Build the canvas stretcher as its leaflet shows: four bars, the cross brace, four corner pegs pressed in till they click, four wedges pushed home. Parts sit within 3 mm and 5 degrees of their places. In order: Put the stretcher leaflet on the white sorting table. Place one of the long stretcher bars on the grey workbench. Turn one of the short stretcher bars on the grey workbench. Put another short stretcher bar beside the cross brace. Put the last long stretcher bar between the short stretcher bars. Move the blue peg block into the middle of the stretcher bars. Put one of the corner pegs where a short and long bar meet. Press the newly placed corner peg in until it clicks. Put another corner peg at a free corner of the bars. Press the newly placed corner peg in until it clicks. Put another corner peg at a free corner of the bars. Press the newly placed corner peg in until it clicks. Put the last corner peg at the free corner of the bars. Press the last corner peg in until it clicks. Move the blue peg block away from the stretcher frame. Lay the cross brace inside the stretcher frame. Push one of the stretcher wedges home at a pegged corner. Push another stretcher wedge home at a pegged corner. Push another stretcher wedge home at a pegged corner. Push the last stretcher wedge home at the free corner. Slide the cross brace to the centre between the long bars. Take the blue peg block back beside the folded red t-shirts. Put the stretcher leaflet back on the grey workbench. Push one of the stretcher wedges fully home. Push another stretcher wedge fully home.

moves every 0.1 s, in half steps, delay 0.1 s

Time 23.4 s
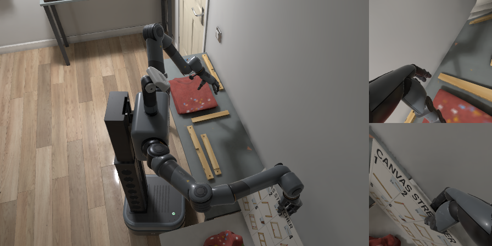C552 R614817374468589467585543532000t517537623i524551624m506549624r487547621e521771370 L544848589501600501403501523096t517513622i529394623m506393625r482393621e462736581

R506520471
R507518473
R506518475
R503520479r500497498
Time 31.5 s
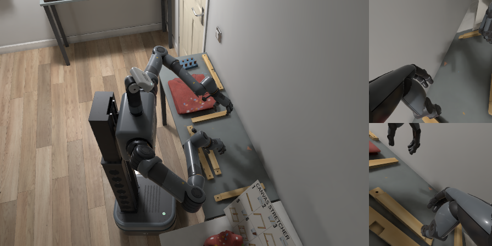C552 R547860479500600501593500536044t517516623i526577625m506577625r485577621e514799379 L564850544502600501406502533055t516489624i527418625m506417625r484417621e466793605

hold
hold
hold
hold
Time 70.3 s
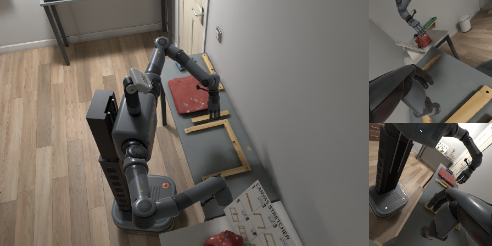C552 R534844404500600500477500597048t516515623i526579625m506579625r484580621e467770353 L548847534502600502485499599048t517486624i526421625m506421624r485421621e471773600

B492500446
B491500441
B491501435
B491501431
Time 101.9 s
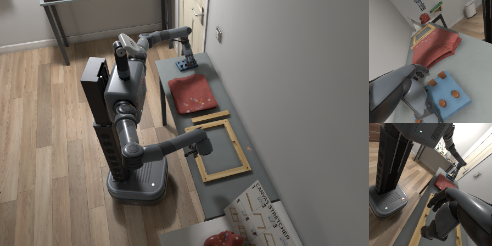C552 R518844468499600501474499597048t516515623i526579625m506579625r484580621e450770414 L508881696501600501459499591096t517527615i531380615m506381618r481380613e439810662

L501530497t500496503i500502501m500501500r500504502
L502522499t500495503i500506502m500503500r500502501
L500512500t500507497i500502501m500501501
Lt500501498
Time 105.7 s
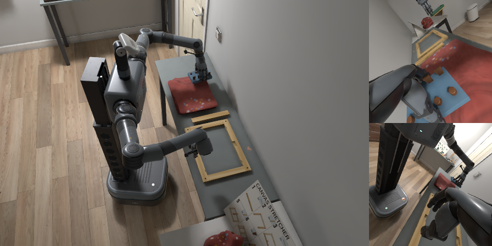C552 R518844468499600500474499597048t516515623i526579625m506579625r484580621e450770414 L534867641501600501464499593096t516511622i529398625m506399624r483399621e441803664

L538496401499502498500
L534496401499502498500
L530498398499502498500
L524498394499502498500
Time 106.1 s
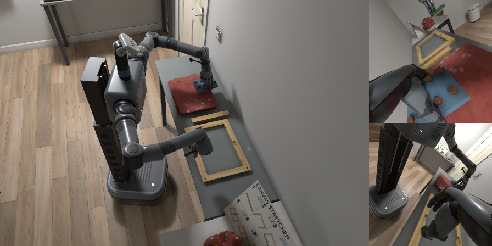C552 R518844468499600500474499597048t516515623i526579625m506579625r484580621e450770414 L542867620501600501465499594096t518511622i529398625m506399624r483399621e451808661

L518498395499502498500
L514498395499502498500
L512498396
L509498395499502498500
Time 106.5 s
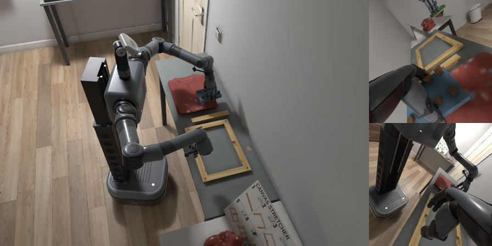C552 R518844468499600500474499597048t516515623i526579625m506579625r484580621e450770414 L547867596501600501466499594096t518511622i529398625m506399624r483399621e460815656

L508498397t502449501i498526503r500507501
L509498395500502500500
L509498395500504500500
L509498395
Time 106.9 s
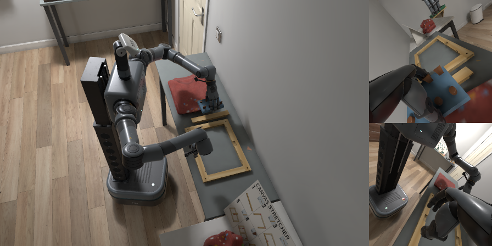C552 R518844468499600500474499597048t516515623i526579625m506579625r484580621e450770414 L549867573500600501468499595096t517511622i529398625m506399624r483399621e471822648

L509498395
L509498395499502498500
L509498395
L509500395499502498500
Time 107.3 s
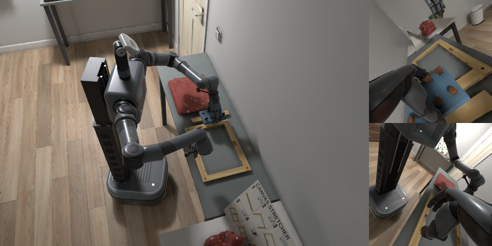C552 R518844468499600500474499597048t516515623i526579625m506579625r484580621e450770414 L551867549500600501470499595096t517511622i529398625m506399624r483399621e483827635

L510500397i498525503r499507501
L510498397499502498500i498525503r499507501
L509498395i498525503r499507501
L510500397i499525503r499507501
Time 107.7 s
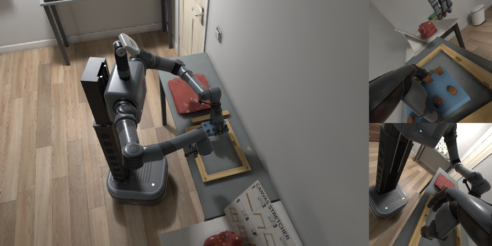C552 R518844468499600500474499597048t516515623i526579625m506579625r484580621e450770414 L554868526500600501471499596096t517511622i529398625m506399624r483399621e493829618

L509500399499502498500i499525503r499507501
L507516420i499525503r499507501
L504538450i499525503r499508501
L502548479i499525503r499508501
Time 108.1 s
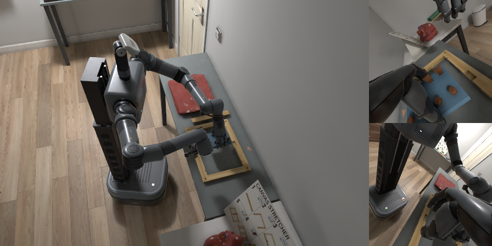C552 R518844467499600500474499597048t516515623i526579625m506579625r484580621e450770414 L556869504501600502472499596096t517511622i529398625m506399624r483399621e499829600

L501548497i499525503r499508501
L502532504i499525503r499508501
L501514502i499525503r499508501
Li499525503r499508501
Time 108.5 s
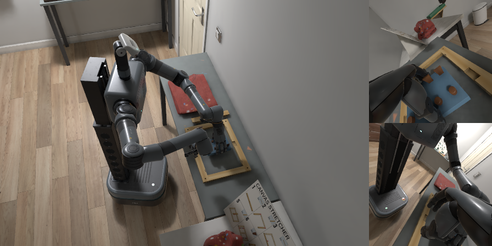C552 R518844468499600500474499597048t516515623i526579625m506579625r484580621e450770414 L556879501501600501472499596096t517511622i529398625m506399624r483399621e498831596

L498500501i499525503r499508501
Li499524503r499508501
Li499524503r499508502
Li499524503r499508502
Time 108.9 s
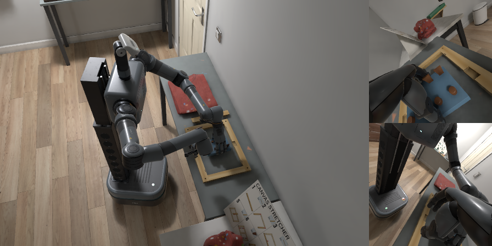C552 R518844468499600501474499597048t516515623i526579625m506579625r484580621e450770414 L556880501501600501472499596096t517511622i529398625m506399624r483399621e497832596

Li499524503r499508501
Li499524503r499507501
L501506502498502501500t502449501i499524503r499507501
L502516504495502504500i499524503r499507501
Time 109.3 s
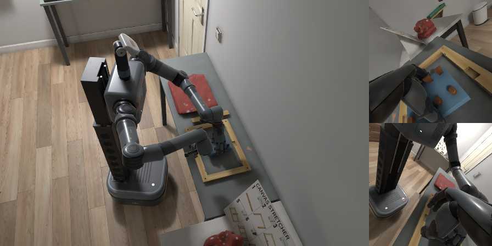C552 R518844468499600501474499597048t516515623i526579625m506579625r484580621e450770414 L556880501501600501472499596096t517511622i529398624m506399624r483399621e497832596

L501522502i499524503r499507501
L500520500499502503500i499524503r499507501
L497520499i499524503r499507501
L500518500i499524503r499507501
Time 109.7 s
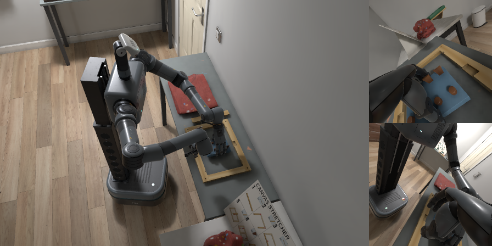C552 R518844468499600500474499597048t516515623i526579625m506579625r484580621e450770414 L556884502498600499474501596096t517511622i529398624m506399624r483399621e497833595

L500512500i499524503r499507501
Li499524503r499507501
Li499524503r499507501
Li499524503r499508501
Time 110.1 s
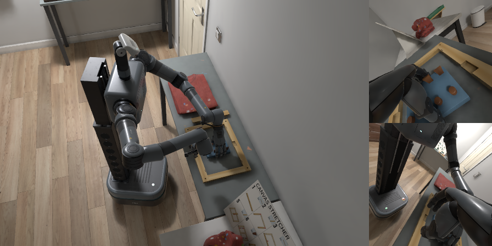C552 R518844468499600501474499597048t516515623i526579625m506579625r484580621e450770414 L556887502498600499474501597096t517511622i529398624m506399624r483399621e496833595

L498500501t502454503i499522504m500517500r499507501
Lt500479504i500510502m500508500r500503501
Lt500501500i500501500m500499500r500499500
Li500499500r500499500
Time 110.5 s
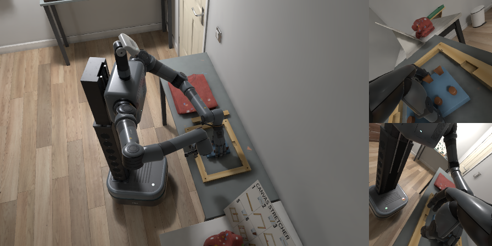C552 R518844468499600501474499597048t516515623i526579625m506579625r484580621e450770414 L556887502498600499474500597096t517512622i529398625m506399624r483399621e496833595

Lt500501499m500498500r500498500
Lt500501499i500499500m500498500r500498500
Lt500503498i500498499m500496500r500496500
Lt500506497i501492496m500491498r499491497
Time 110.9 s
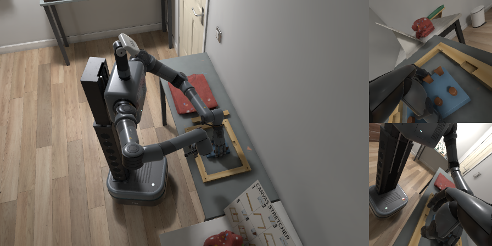C552 R518844468499600501474499597048t516515623i526579625m506579625r484580621e450770414 L556887502499600499474501597096t517514621i529395624m506397624r482397621e496833595

Lt500504498i501491495m500492497
Lt500501500i501491495m500495498
Li501495497
Li500497498
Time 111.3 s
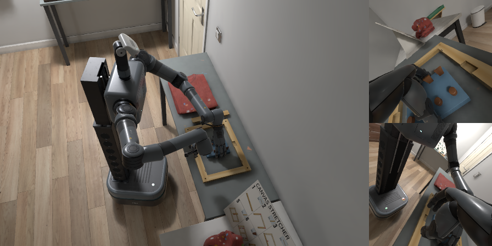C552 R518844468499600501474499597048t516515623i526579625m506579625r484580621e450770414 L556887502498600499474501597096t516519619i529390622m506388622r482388618e496834595

hold
Li500497498
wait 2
L500488500
L500472500
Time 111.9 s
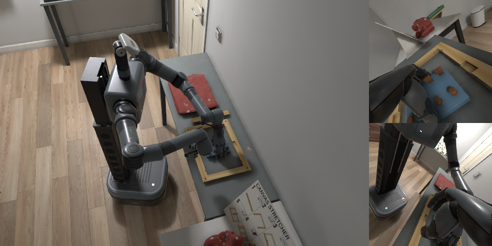C552 R518844468499600501474499597048t516515623i526579625m506579625r484580621e450770414 L556887502498600499474500597096t516518619i529391622m506388622r481388618e496834595

L501456502e511482510
L500444500e514478511
L500448500
L500460500
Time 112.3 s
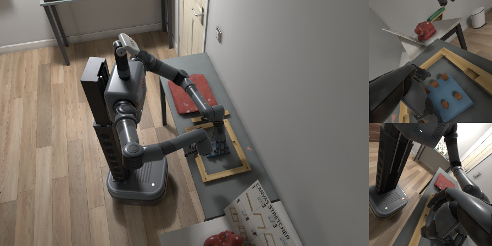C552 R518844468499600501474499597048t516515623i526579625m506579625r484580621e450769414 L556877502499600499474501596096t516518619i529391622m506388622r481388618e498830597

L500474500
hold
hold
hold
Li500497498m500503500r500501500
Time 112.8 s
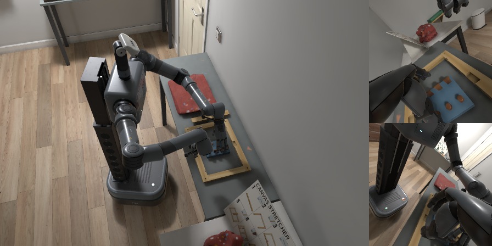C552 R518844468499600501474499597048t516515623i526579625m506579625r484580621e450769414 L556872502498600499474501596096t516518619i529391622m506388622r481388618e499829598

Lt500498501i500499500m500525500r501514503
Lt501497502i500501501m500553485r504541497
Lt501495502i500503501m500559461r505563472
Lm500538457r504553449
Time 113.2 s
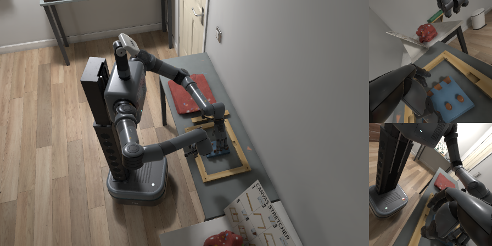C552 R518844468499600501474499597048t516515623i526579625m506579625r484580621e450769414 L556872502498600499474501596088t517516621i529393623m506431614r484420618e499829597

Lt500497501m500514471r501526456
hold
Lm500501496r500500493
hold
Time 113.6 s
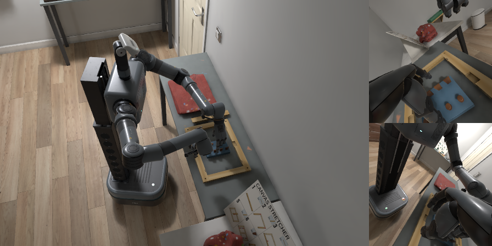C552 R518844468499600501474499597048t516515623i526579625m506579625r484580621e450769414 L556872502498600499474501596069t517512622i529398625m506456576r487460569e499829598

hold
L507494510501500497500t500490502i500503501
L513492523t499484502i499509501
L521496537501500497500t500484501i499511500
L525502541503498497500t500489500i499509499
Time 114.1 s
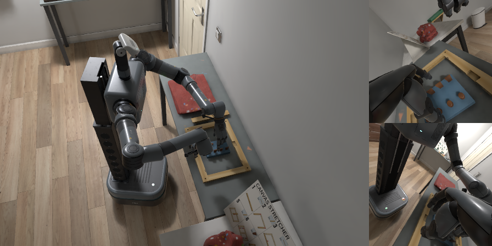C552 R518844467499600501474499597048t516515623i526579625m506579625r484580621e450769414 L558871504500600499474501596058t517504624i528402626m506456575r487459567e499828599

L520512530t500490500i499508499
L507522510t500487500i499511500
L500518500t500487500i499512500
Lt500491500i499512500
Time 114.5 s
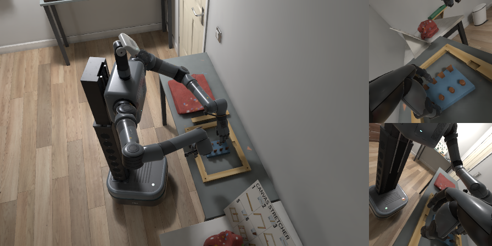C552 R518844468499600500474499597048t516515623i526579625m506579625r484580621e450769414 L561874510501600501473500596036t517488624i527416625m506456575r487459567e499828602

L500500500t500493500i499512500
Lt500495500i500506500
Lt500498500i500504500
Lt500499499i500504499
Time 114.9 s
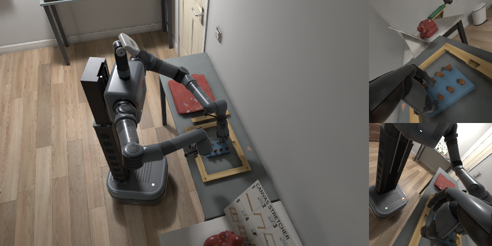C552 R518844468499600501474499597048t516515623i526579625m506579625r484580621e450769414 L561875510501600501473500596018t517478624i526430625m506456575r487459567e499829602

Lt500491498i499512497m500500498r500500498
Lt500497499i500503499m500500499r500500499
L500502500t500492499i499506499m500500498r500500498
L498512501499502498500t500504501i501494502m500500501r500500501
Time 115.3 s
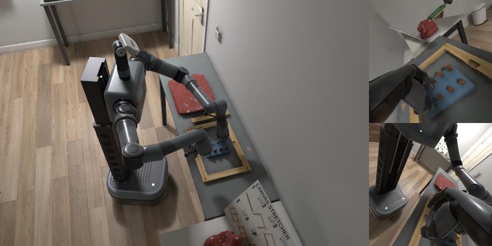C552 R518844468499600501474499597048t516515623i526579625m506579625r484580621e450769414 L561875510501600501473500596008t517472623i525438623m506456574r487459566e499829602

L498524501
L500526500
L500524500498500501500
L500520500
